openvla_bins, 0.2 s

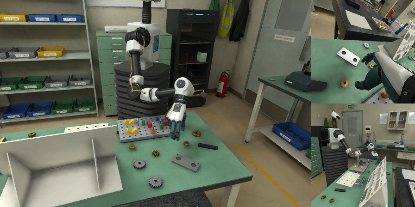R 114 138 915, 9 91 39, -48 39 -79, 68, tips 15 8 125, 23 91 126, 6 91 125, -10 40 65, -21 39 59. Base. Camera 624, 3 -89 -45

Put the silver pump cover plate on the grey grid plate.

132 151 101 133 128 137 191 128 125 128 128 128 128 128 128 128 128 128 129 128 128 128 128 128 128
